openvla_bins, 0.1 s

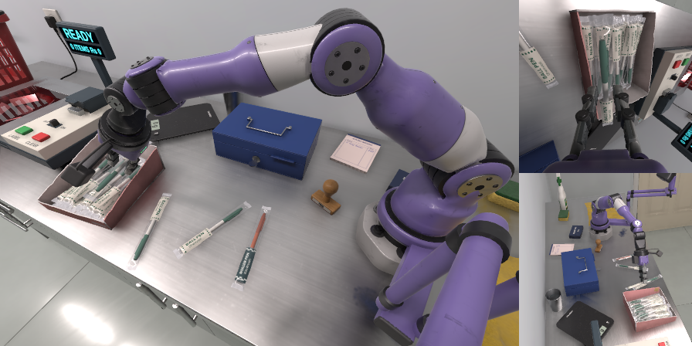R -271 -18 436, -52 39 76, -80 -53 -27, 20. Camera 409, 0 -71 -71

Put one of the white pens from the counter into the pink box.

119 127 131 128 126 128 58
